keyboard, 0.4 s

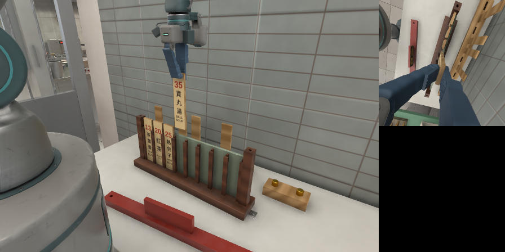R -29 135 695, 1 100 0, 57 -1 82, 8. Base. Camera 534, 0 40 92, 100 0 0

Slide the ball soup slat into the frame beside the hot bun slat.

> a2 f11 e1 x8
